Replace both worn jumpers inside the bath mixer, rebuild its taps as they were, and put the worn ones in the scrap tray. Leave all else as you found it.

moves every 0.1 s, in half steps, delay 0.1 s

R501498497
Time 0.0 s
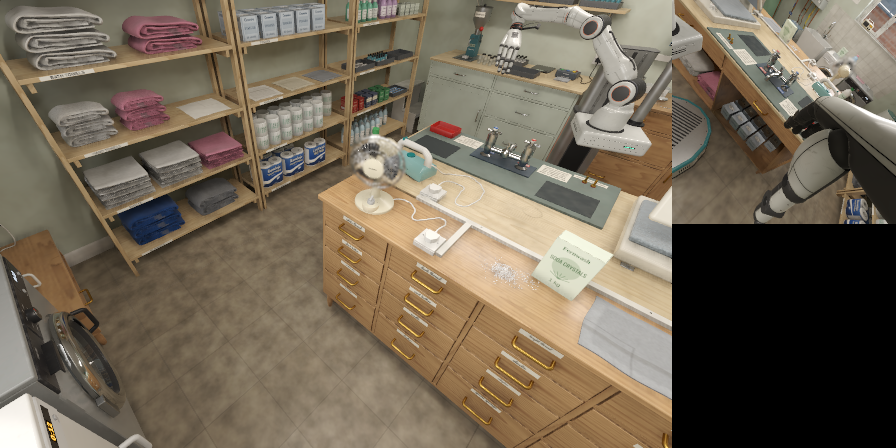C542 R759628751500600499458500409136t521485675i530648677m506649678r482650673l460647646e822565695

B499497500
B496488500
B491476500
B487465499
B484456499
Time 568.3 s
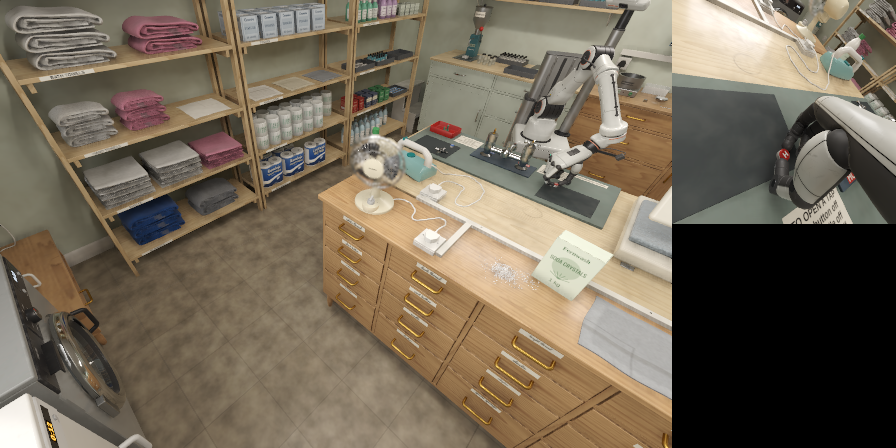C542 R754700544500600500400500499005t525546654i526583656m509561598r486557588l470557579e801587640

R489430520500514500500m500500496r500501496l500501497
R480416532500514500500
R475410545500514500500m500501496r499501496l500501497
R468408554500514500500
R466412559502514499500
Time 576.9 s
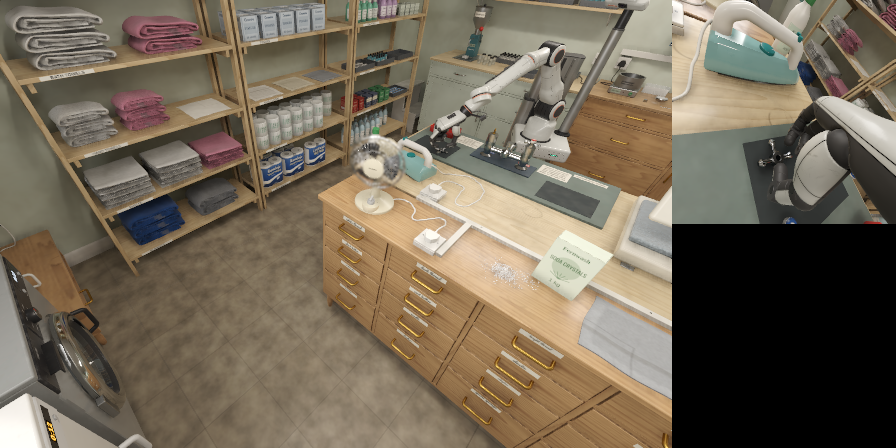C542 R642694620501600501400501497020t524538654i524596657m509562605r486557594l470556585e761589666

hold
hold
hold
R504498500
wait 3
R503510501500502500500t500505500i500495500
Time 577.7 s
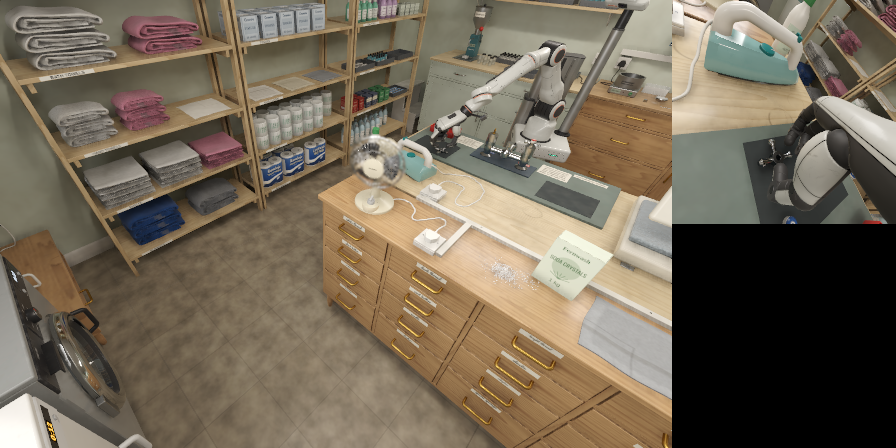C542 R642694620501600501400501497020t524538654i524596657m509562605r486557594l470556585e762589666

R502522499500504500500
R502528499500504500500i500495500
R502524499t500502500i501495500
R503514501i501494500
R503504501t500502500i501494500
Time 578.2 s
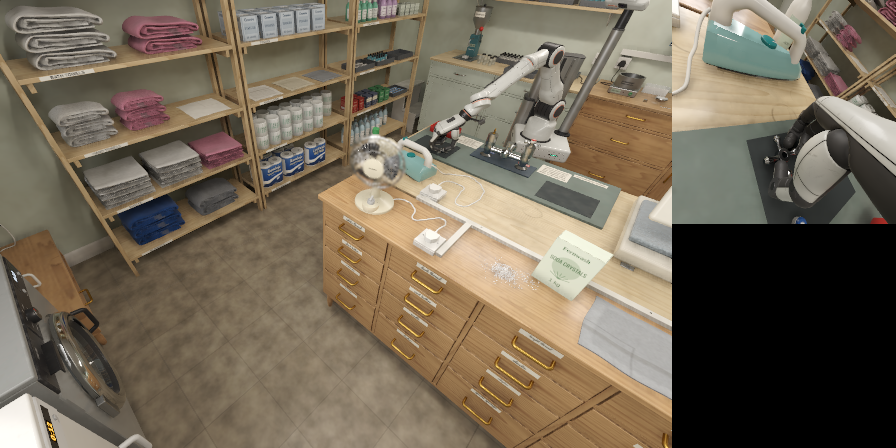C542 R642700620501600501400501500012t524542654i524591657m509562605r486557594l470556585e760591665

Rt500503500i500495500
Rt500499500i500500499
Rt500502499i500497498m500500499r500500499l501500499
Rt501505498i501494497m500500496r500500496l501500496
Rt501508497i501491497m500500495
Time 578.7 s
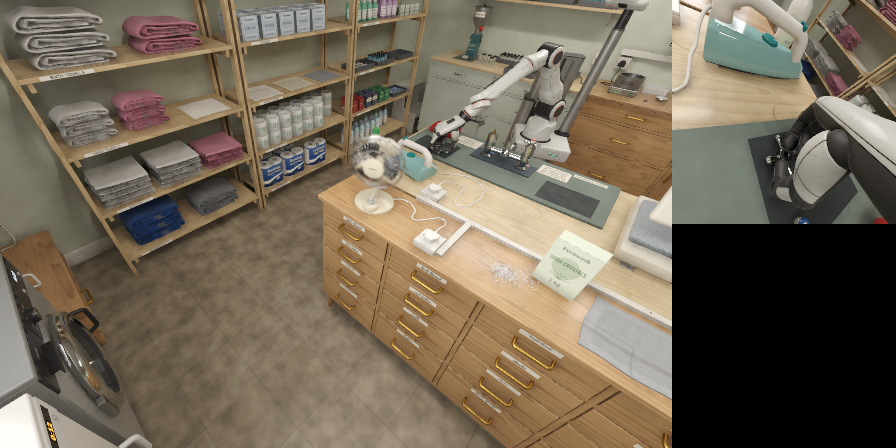C542 R642701620501600501400501500010t524543654i525586656m509562605r486557594l470556585e760591665

Ri501492497m500500495r500500496l501501496
R503494501t501509497i501491497m500500496r500500496l501501496
R503484501m500500496r500500496
R505470502498500501500m500500496r500501496l500501497
R520452501m500500496r500501496l500501497
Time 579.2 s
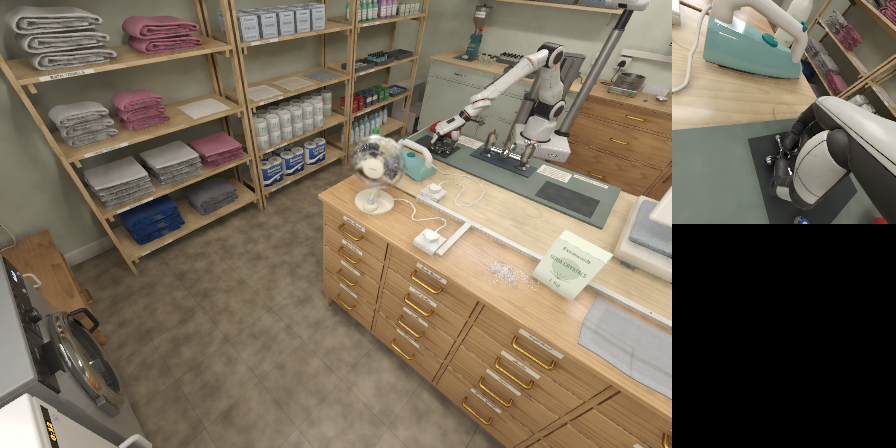C542 R642700620501600501400501500007t524544654i525584657m509562598r486557587l470557578e760590665

R537440500m500500496r500501496l500501497
R555428497m500500496r500501496l500501497
R572426497
R580428496500498500500m500501497r499502498l500501498
R585432496
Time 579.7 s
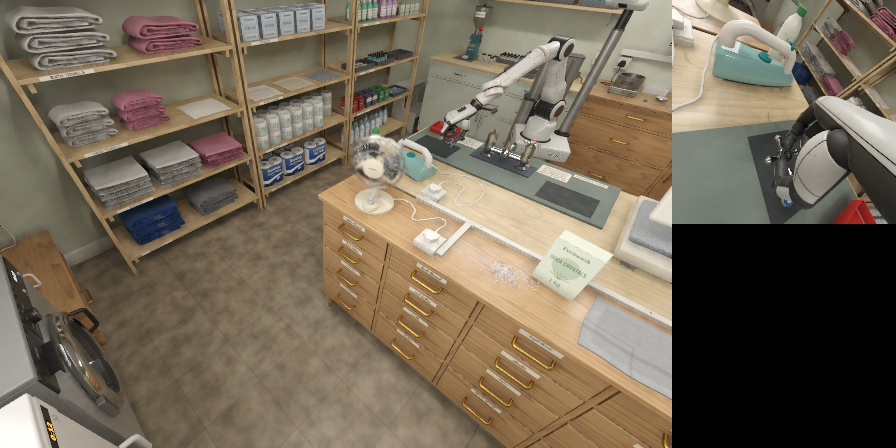C542 R653684619500600500400500500007t524544654i525584657m509562591r486558581l469558574e773582669

R587432495
R587434495m500501499r500502499
R587434495
R588438494501498497500
R582454495
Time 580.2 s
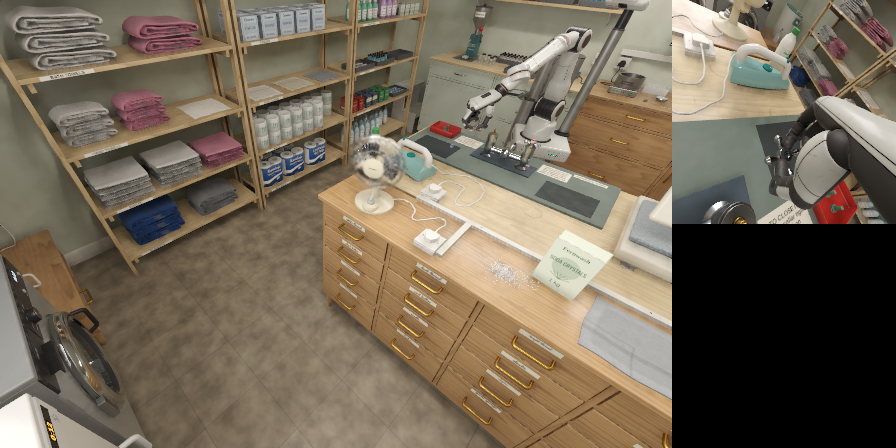C542 R676665618499600500400499499008t524544654i525584657m509564589r486560580l469559573e794575679

R580472496500498496500
R574494496
R569508496
R553512498
R536508498501498497500
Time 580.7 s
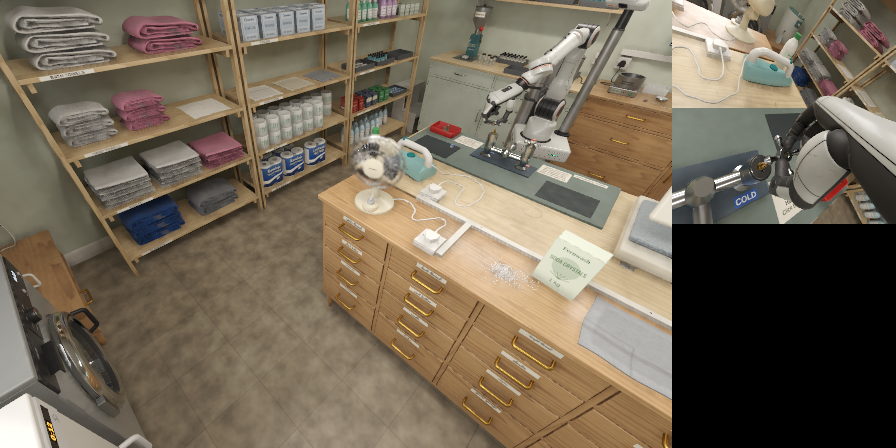C542 R697660616499600500400499498008t524544654i525584657m509564589r486561580l469559573e808573688

R517504500
hold
R500500500
hold
hold
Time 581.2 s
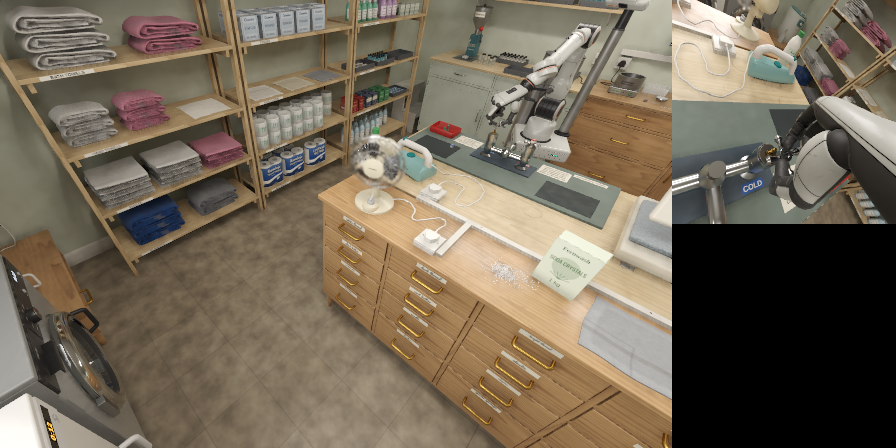C542 R702661616500600500400500497008t524544654i525584657m509564589r486561580l469559573e810573690

hold
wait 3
R497500499
R496500495
R493500494
R493500494
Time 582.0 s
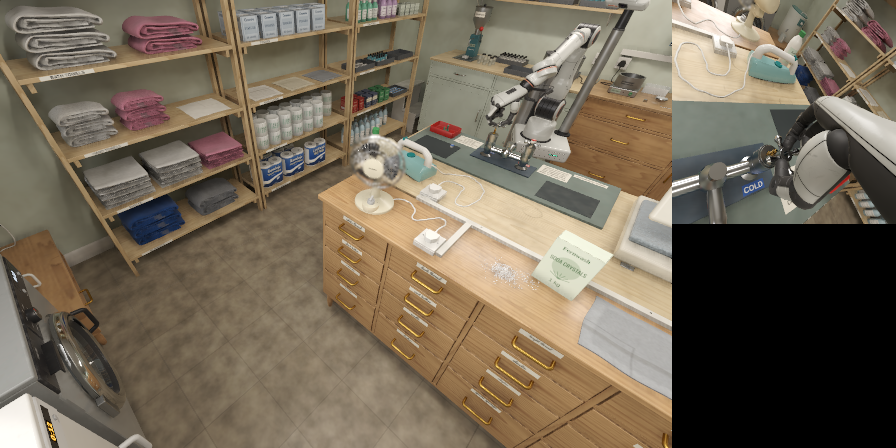C542 R701661615500600500400500497008t524544654i525584657m509564589r486561580l469559573e809573689

R495500493
R495500493
R495500493
R493500494
R496500495
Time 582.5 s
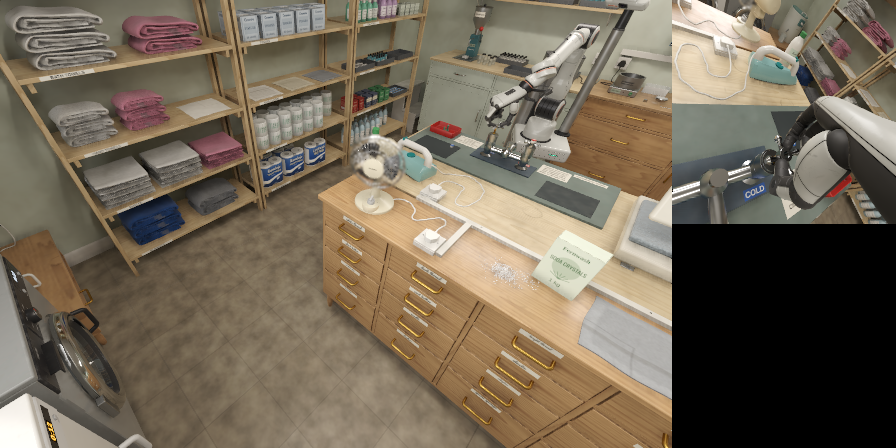C542 R699662613500600500400500497008t524544654i525584657m509564589r486561580l469559573e807573687

R497504499
R500508500
R501510502
R501508502
R501508502
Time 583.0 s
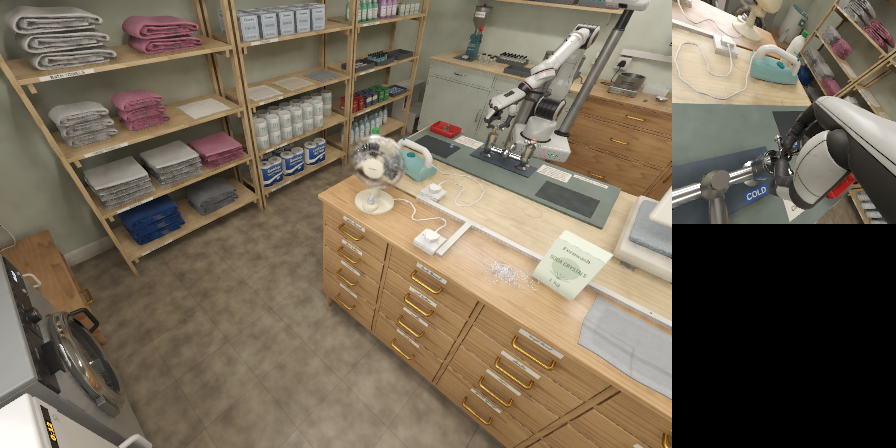C542 R699664613500600500400500497008t524544654i525584657m509564589r486561580l469559573e806573686

R500508500
R500508500
R501510502
R500498500
R500490500
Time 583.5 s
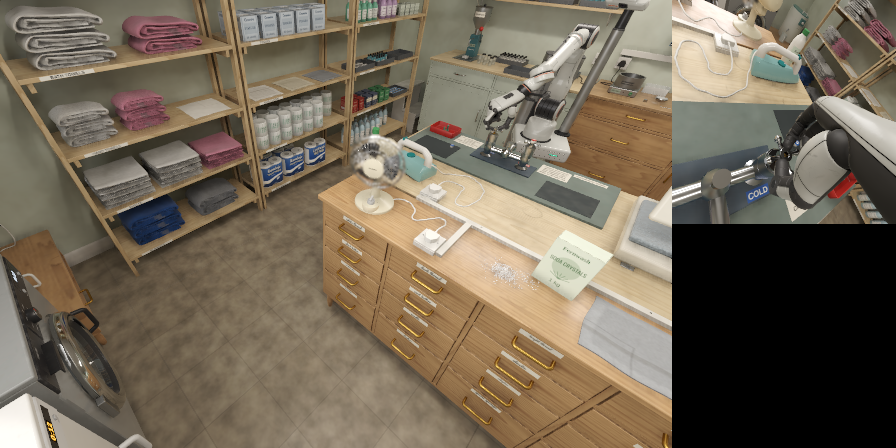C542 R699666613500600500400500497008t524545654i525584657m509564589r486561580l469559573e806573686

hold
hold
hold
hold
R501500502t500511496i502490495
R501502502t501514495i503486493
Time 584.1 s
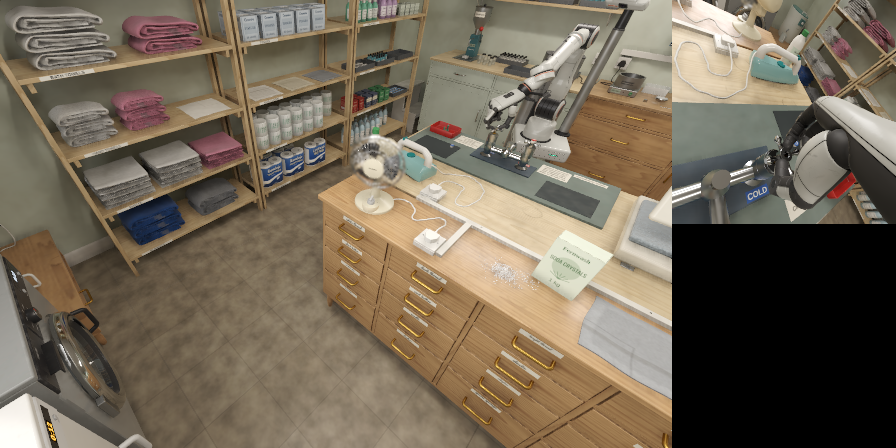C542 R699665613500600500400500497008t524545654i525584657m509564589r486561580l469559573e806573686

R501504502t501515494i503486492
R500506500t502516494i503485492
R500508500
R501508502
R501506502
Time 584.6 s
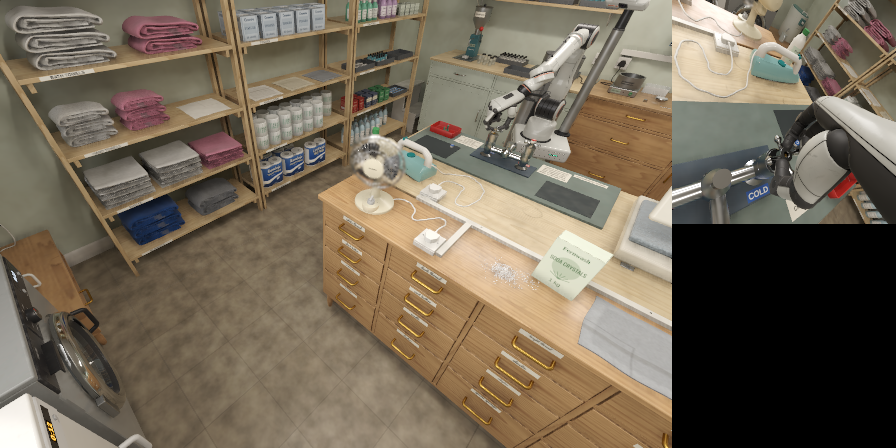C542 R699666613500600500400500497007t524545654i526584657m509564589r486561580l469559573e805573686

R500504500
R500504500
R498506501
R498506501
R501506502
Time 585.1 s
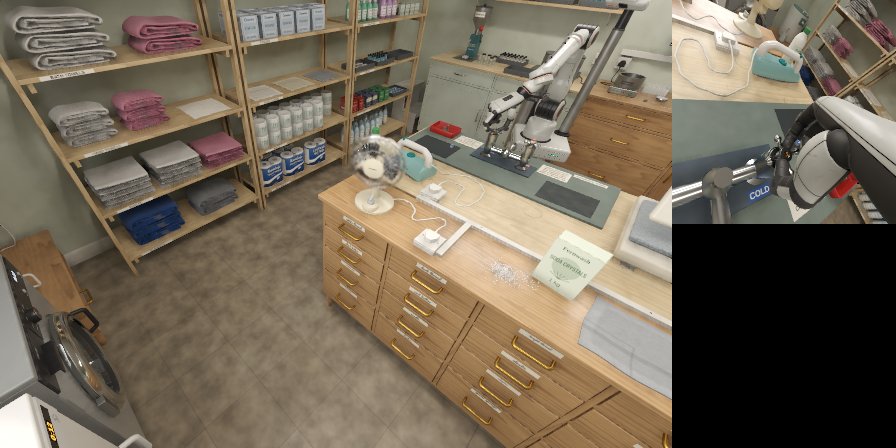C542 R699668613500600500400500497007t524545654i526584657m509564589r486561580l469559573e805573685

R501506502
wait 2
R500506500
R501504502
R501502502
R500502500
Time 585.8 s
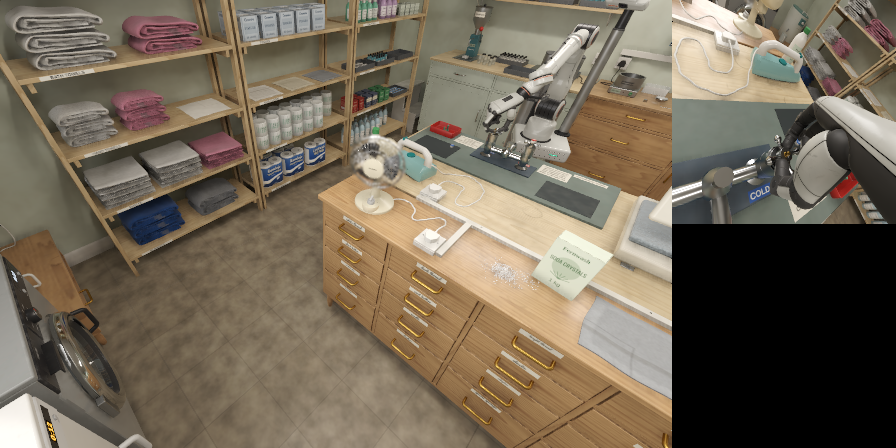C542 R699669613500600500400500497007t524545654i526584656m509564589r486561580l469559573e805573685

hold
R499500503
hold
R498504501
hold
R499506503
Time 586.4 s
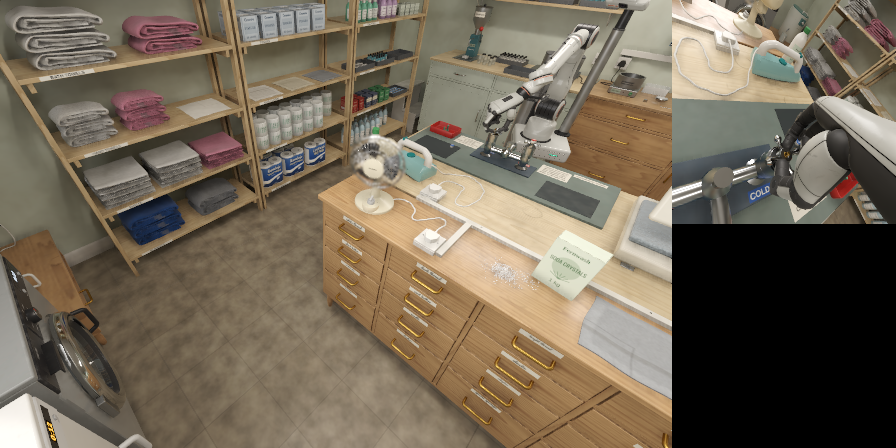C542 R699669613500600500400500497007t524545654i526583656m509564589r486561580l469559573e805573685

R502506504
R502508504
hold
hold
R503508501
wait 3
R501506502
R503504503
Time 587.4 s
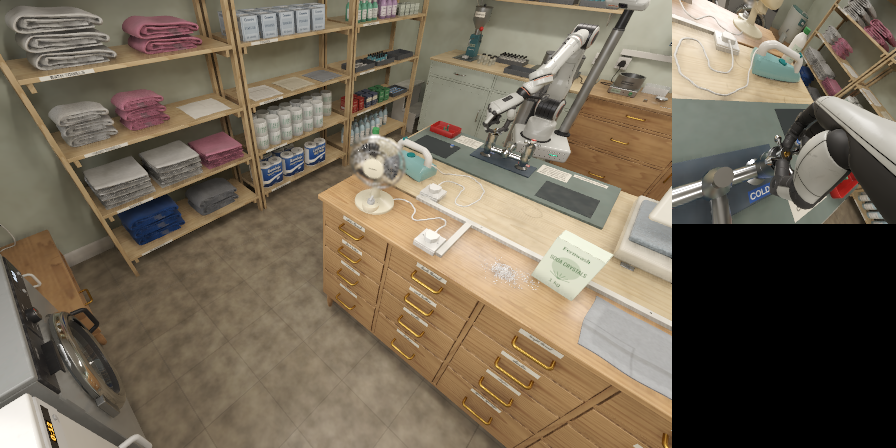C542 R699669613500600500400500497007t524545654i526584656m509564589r486561580l469559573e805573685

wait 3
R503506501
R503508501
R503506503
R505504502
R504504500
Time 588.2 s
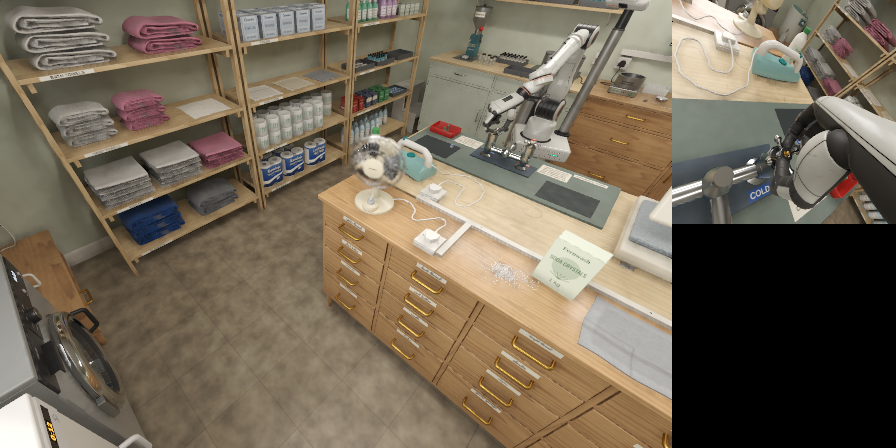C542 R699669613500600500400500497007t524545654i526584656m509564589r486561580l469559573e805573686

R504502498t503516494i502485493
hold
R504502498
R501500497
R499500498
R499502498
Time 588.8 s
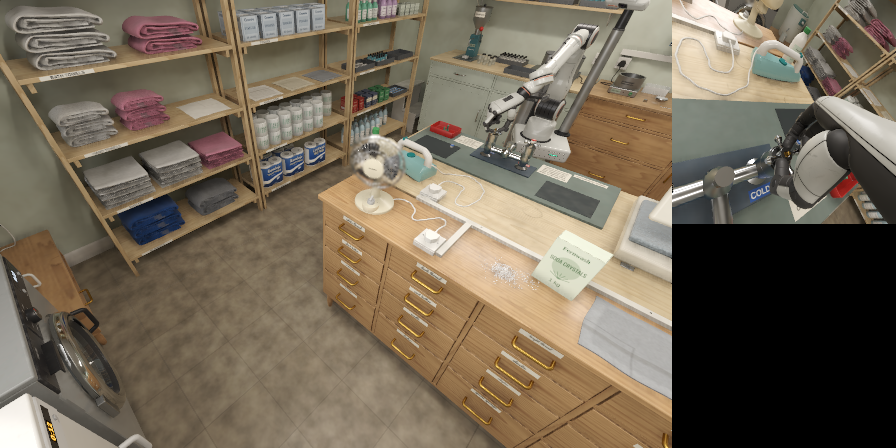C542 R699669613500600500400500497007t524545654i525584657m509564589r486561580l469559573e805573685

R502504499
R503506501
hold
R502508499
hold
R501508502
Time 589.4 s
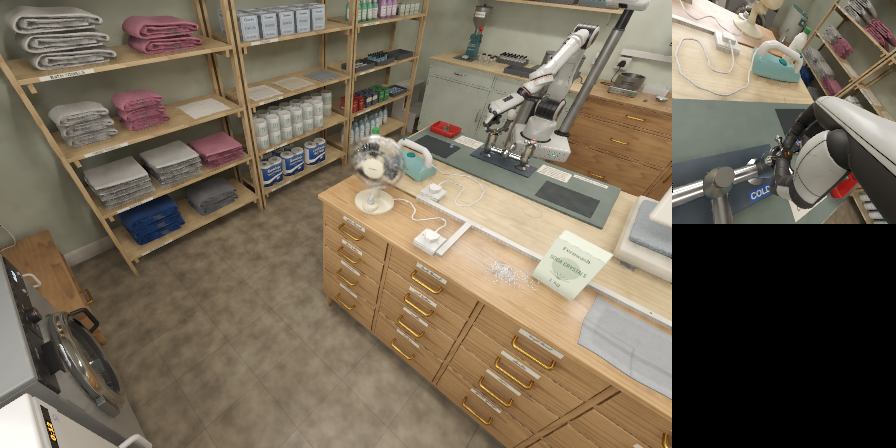C542 R699669613500600500400500497007t524545654i525584657m509564589r486561580l469559573e805573685

R498504501
R497504499
R496504500
R496502502
R501502502
hold
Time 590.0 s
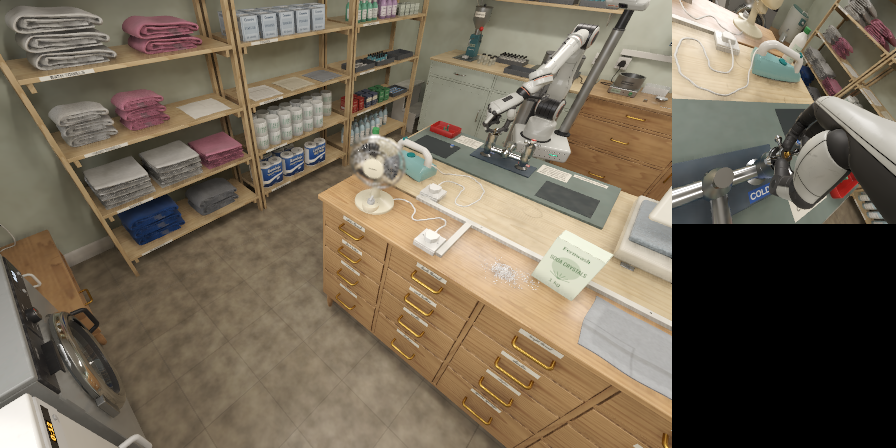C542 R699669613500600500400500497007t525545654i525583656m509564589r486561580l469559573e805573685

R501504502
R501506502
hold
R499504503
R498502505
R499504507
R500502504
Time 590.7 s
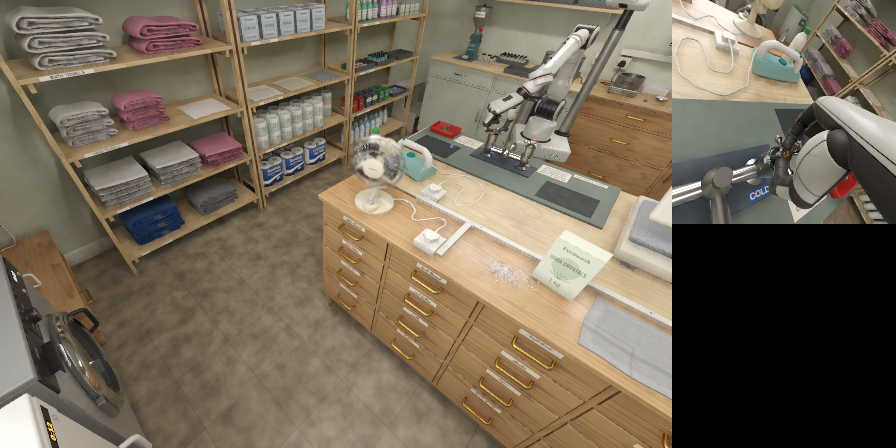C542 R699669613500600500400500497007t525545654i525583656m509564589r486561580l469559573e805573685

R500500504
R501502502
R501504502
R501506502
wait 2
R502504506
R504504505
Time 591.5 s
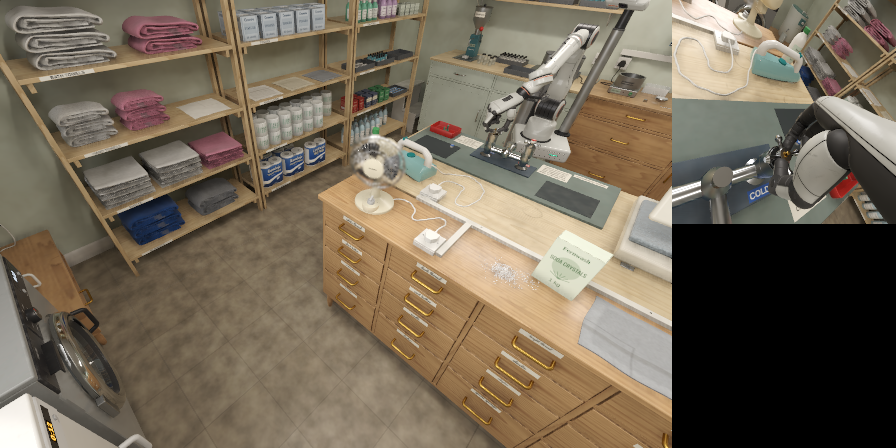C542 R699669613500600500400500497007t526545654i525583656m509564589r486561580l469559573e805573685

R503504503
R505500502
R503502503
R503504501
R503506501
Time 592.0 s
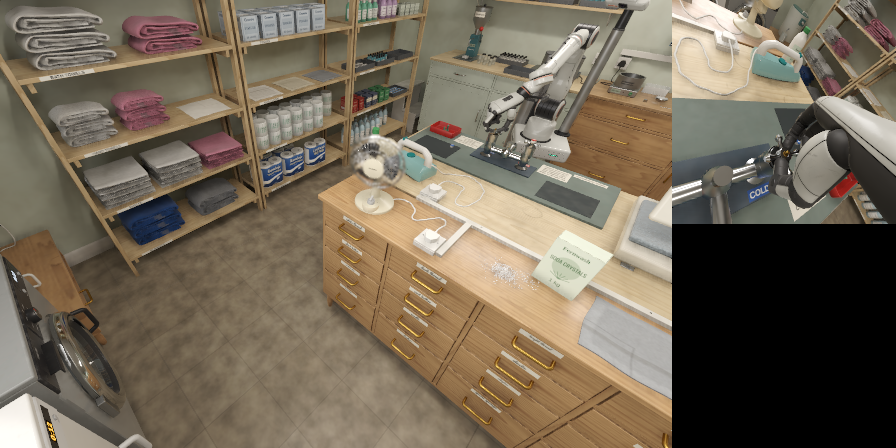C542 R699669613500600500400500497007t526545654i525584657m509564589r486561580l469559573e806573686

R501508502
hold
R504506500
R506504500t500515494
R506504498
R504502498
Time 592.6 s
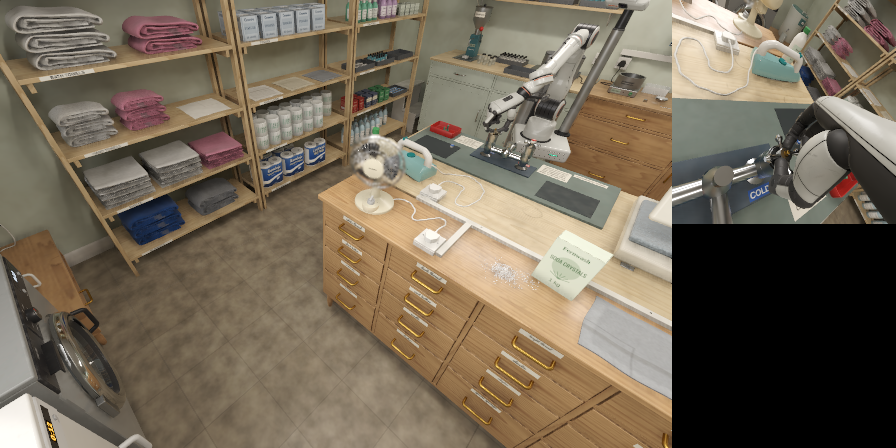C542 R699669613500600500400500497007t526546654i525584657m509564589r486561580l469559573e806573686

R504502498
hold
R503504501
R503506501
R503508501
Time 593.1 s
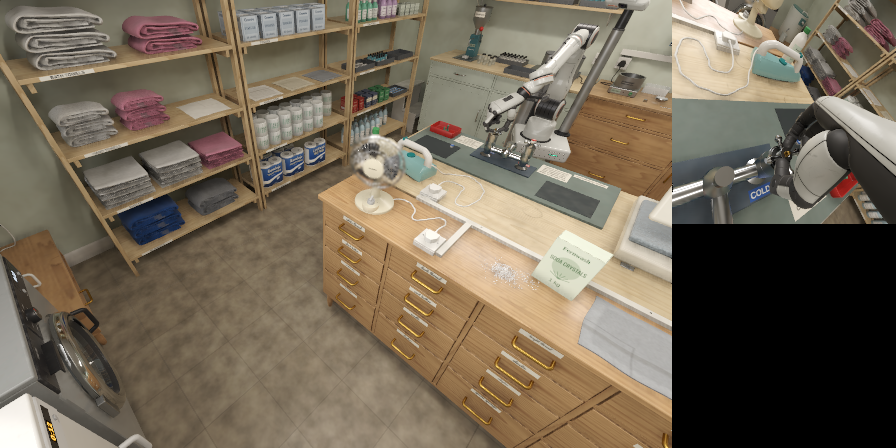C542 R699669613500600500400500497007t524546654i525584657m509564589r486561580l469559573e805573686

hold
R501504497
R502504495
R503504497
R499502498
hold
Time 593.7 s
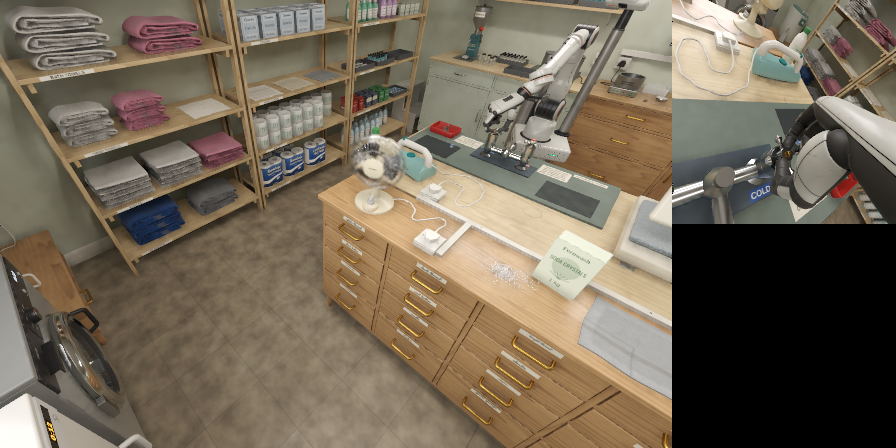C542 R699669613500600500400500497007t524546654i525584657m509564589r486561580l469559573e805573685

hold
R500504500
R501506502
hold
R500506500
R496502500
R495504498
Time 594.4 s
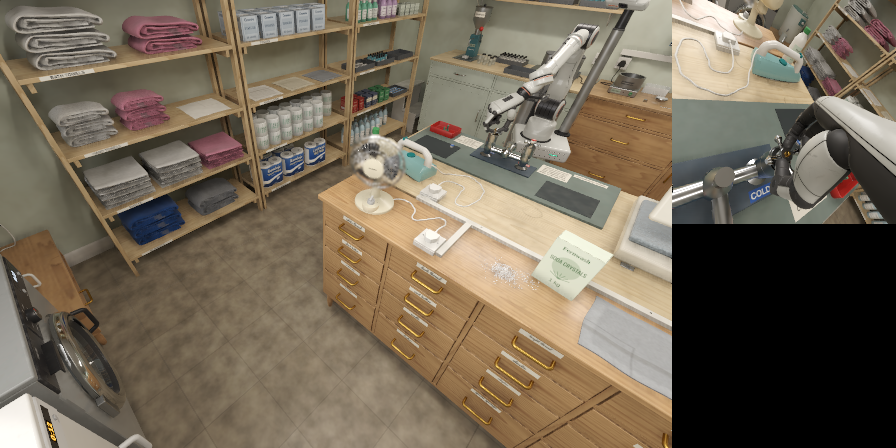C542 R699669613500600500400500497007t524545654i525584657m509564589r486561580l469559573e805573685

R497502499
R496500502
R499502503
hold
R501504502
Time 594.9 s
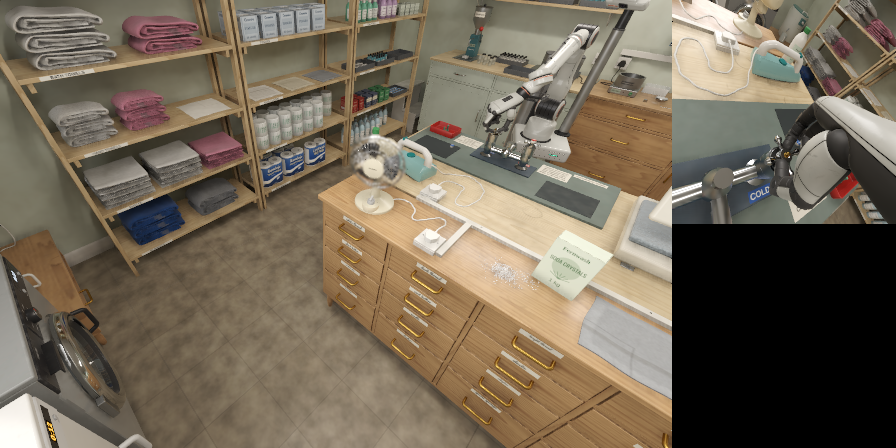C542 R699669613500600500400500497008t524544654i525583656m509564589r486561580l469559573e805573685

R501506502
hold
R496504502
R497502503
R498502505
R495502504
R500500504
R502502504
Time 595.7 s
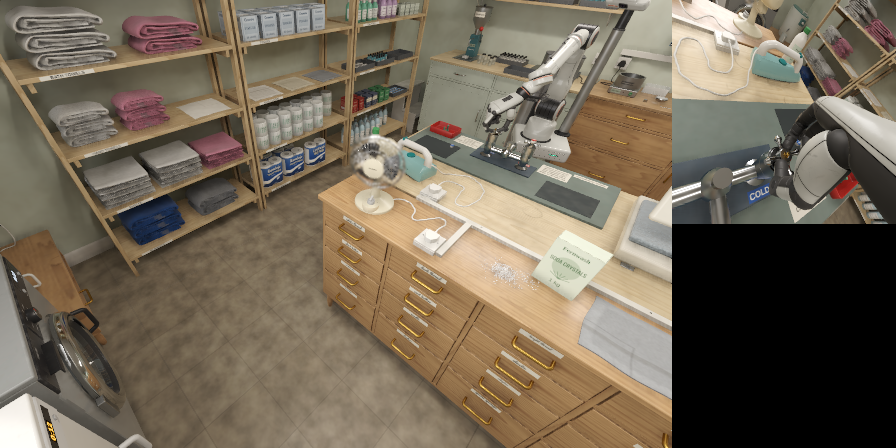C542 R698669613500600500400500497008t525544654i526583656m509564589r486561580l469559573e805573685

R501504502
hold
R501506502
hold
R500504506
hold
R502502506
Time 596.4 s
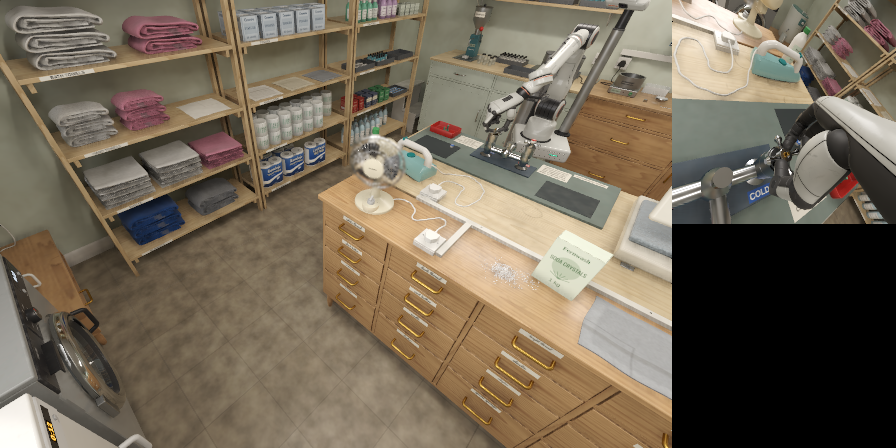C542 R699669613500600500400500497008t525544654i526583656m509564589r486561580l469559573e805573685

R505500507
R502500504
R501504502
R501506502
hold
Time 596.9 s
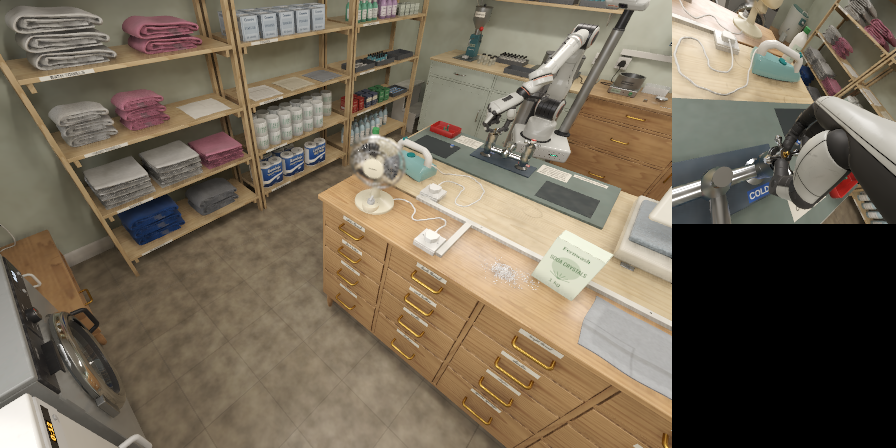C542 R699669613500600500400500497007t525545654i525583657m509564589r486561580l469559573e805573685

R502508504
R503506503
R506504504
hold
R505502502
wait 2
R503504501
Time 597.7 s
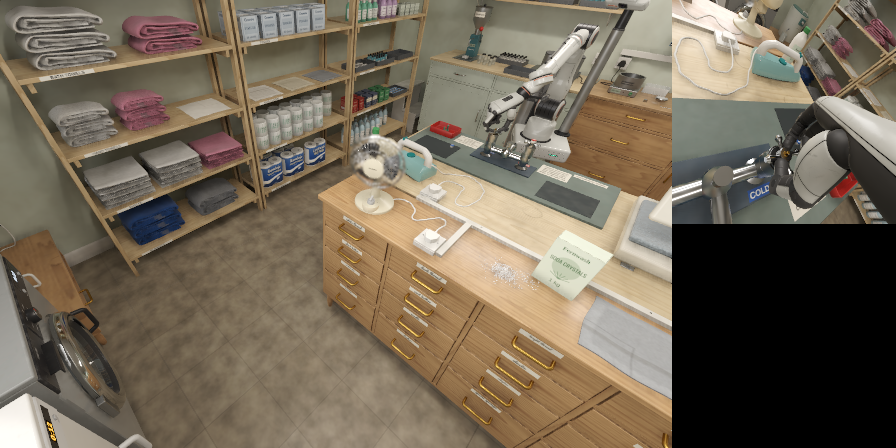C542 R699669613500600500400500497007t525545654i525584657m509564589r486561580l469559573e806573686

R503506501
R503508501
hold
R504506498
R506504498
hold
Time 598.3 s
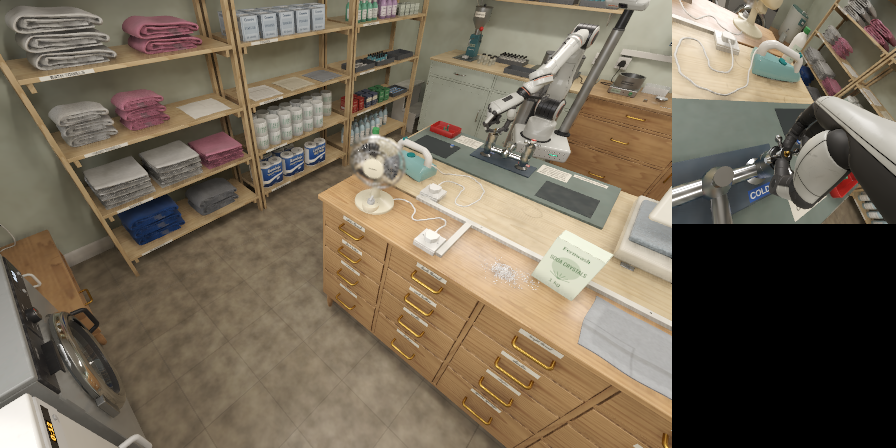C542 R699669613500600500400500497007t525545654i525584657m509564589r486561580l469559573e805573686

R501502497
R502502499
hold
R503506501
hold
R501508502
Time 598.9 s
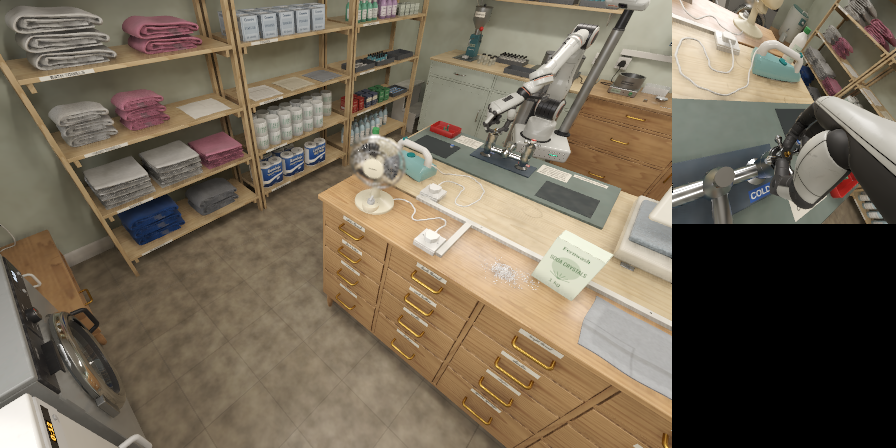C542 R699669613500600500400500497007t524545654i525584657m509564589r486561580l469559573e805573685

R500506500
R501504502
hold
R499502503
R499500503
R501502502
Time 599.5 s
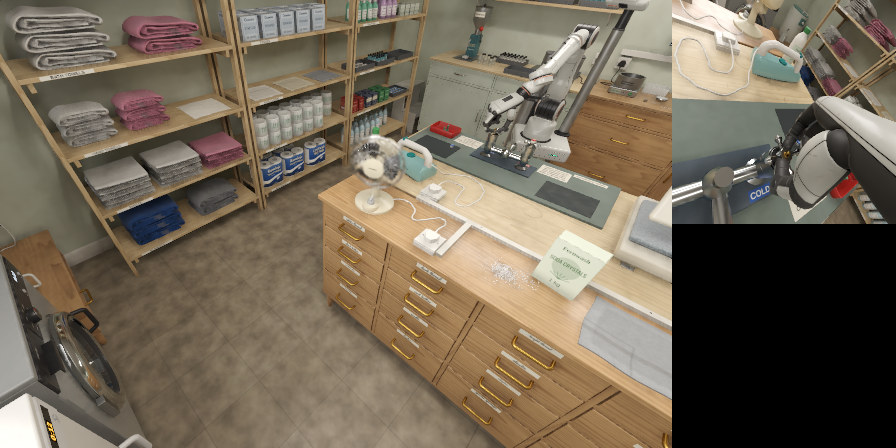C542 R699669613500600500400500497007t524545654i525584657m509564589r486561580l469559573e805573685

R501500502
R499498503
R499502503
R500504500
R500504500
R501506502
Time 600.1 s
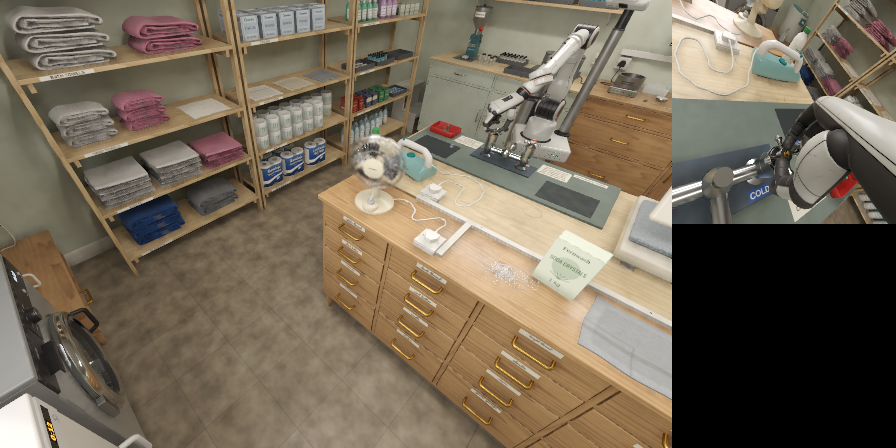C542 R699669613500600500400500497007t524545654i525584657m509564589r486561580l469559573e805573685

R499504503
R498502501
R500502500
R501502502
R501500502
hold
R498502501
R500504500
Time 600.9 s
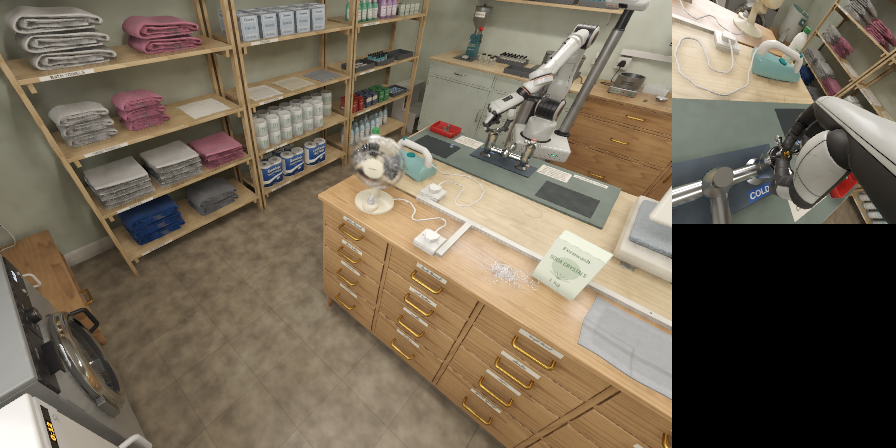C542 R699669613500600500400500497007t525545654i525584657m509564589r486561580l469559573e805573685

R501506502
hold
R500502500
hold
R503502501
R501500502
R500498500
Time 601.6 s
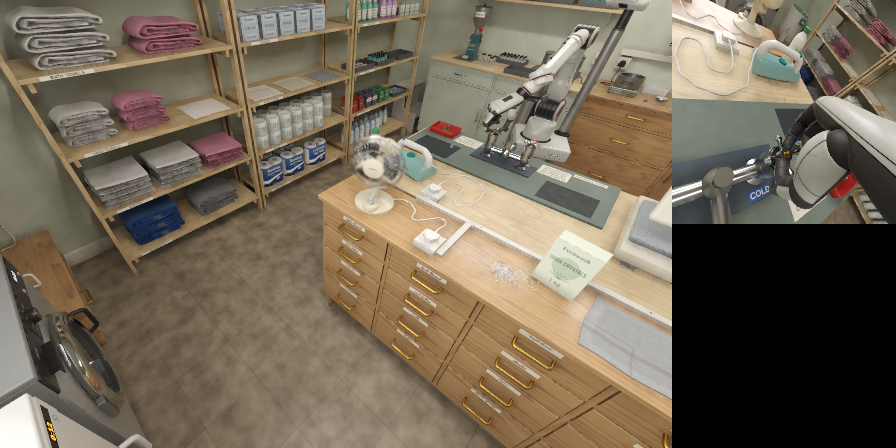C542 R699669613500600500400500497007t524545654i525584657m509564589r486561580l469559573e805573685

hold
hold
Rt501512495i502489495
Rt500504499i501496499
Rt500499500i500501500
Rt500499500
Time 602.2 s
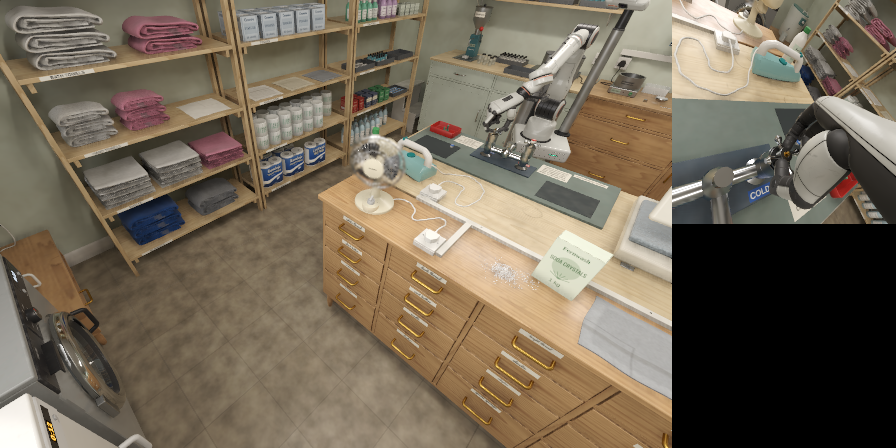C542 R699669613500600500400500497008t524545654i525584657m509564589r486561580l469559573e805573685

Rt500498499i499502499
Rt500498500
Rt500495501i499507500m500499503r500499502l500499502
Rt500493500i499510500m500499508r500498506l501498505
Rt500495500i499508500m500497510r500498505l500498504
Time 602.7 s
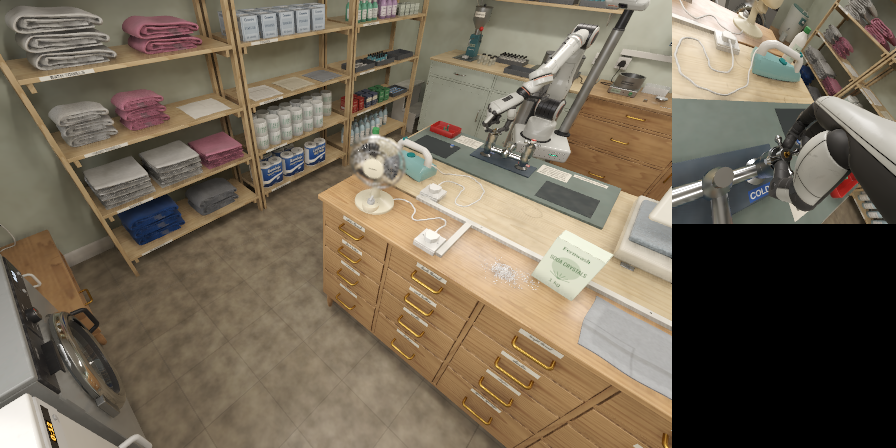C542 R699669613500600500400500497013t524541655i525588657m509564589r486560580l469559573e805573685

Rt500499500m500498510r500498509l501498508
Rm500500508
Rt500502500m500501506r500499507l501499506
hold
R500496500i500499500
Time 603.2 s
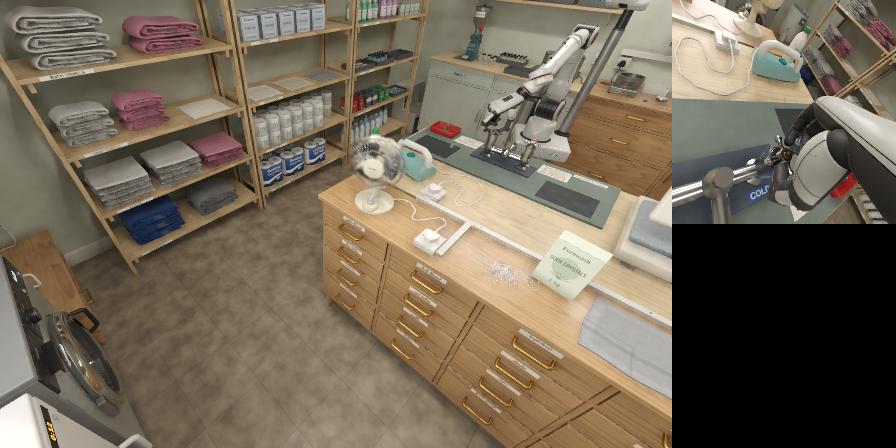C542 R699669613500600500400500497020t524537655i524596657m509562604r486557591l470556583e805573685

hold
R503496501r500500501l500500501
R503494501
R500488500
R500484500
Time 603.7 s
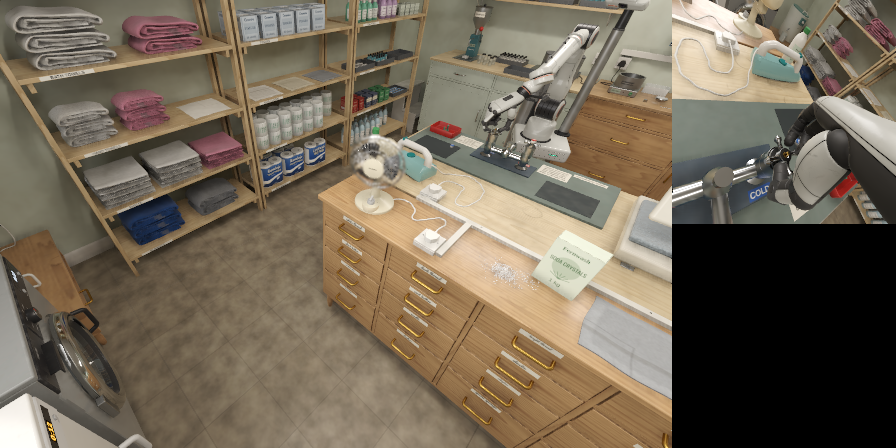C542 R699668613500600500400500497019t524538655i524595657m509562605r486557594l469555585e805573686

R501478502
R501472502
R499470503500492500500
R496470502500484500500
R493470505500474500500
